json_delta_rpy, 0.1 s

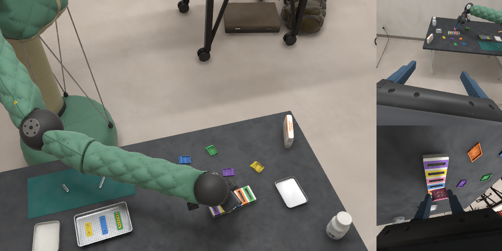R 1058 -365 73, 15 49 -86, -86 49 13, 39. L 734 315 323, 54 -64 -54, -81 -58 -13, 110. Camera 1169 -923 1135, -25 56 -79, 91 41 0

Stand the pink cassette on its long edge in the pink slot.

{"right": {"position": {"x": 0.0, "y": -1.5, "z": -2.7}, "rotation": {"roll": 0.1, "pitch": 1.9, "yaw": -3.1}, "grip": 0.27}, "left": {"position": {"x": 0.0, "y": 0.1, "z": 0.0}}}
